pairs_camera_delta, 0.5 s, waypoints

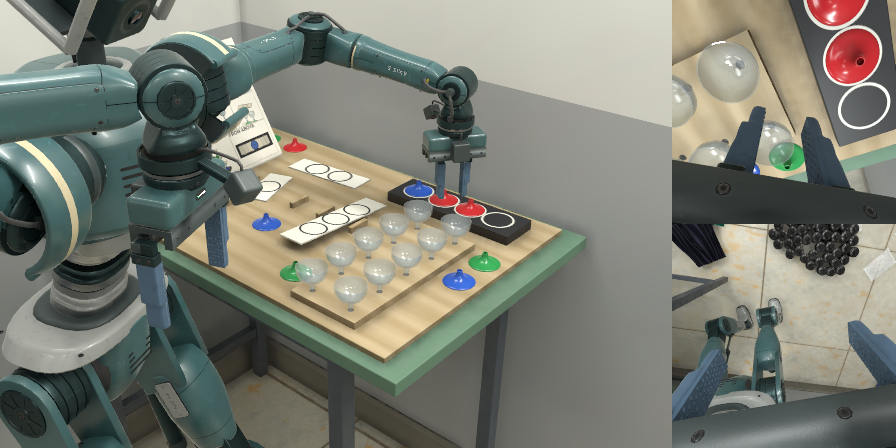R -150 61 838, 1 88 48, -36 45 -82, 110. L 222 -65 1570, 2 88 47, 98 -11 17, 34. Base. Camera 807, -1 -88 -48

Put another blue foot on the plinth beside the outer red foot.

R: position x=+0 y=+0 z=+0 | L: position x=-2 y=+73 z=-121 rotation rx=-0.2 ry=+0.0 rz=+0.0 | base forward=+0 left=+0 turn_left=+0.0
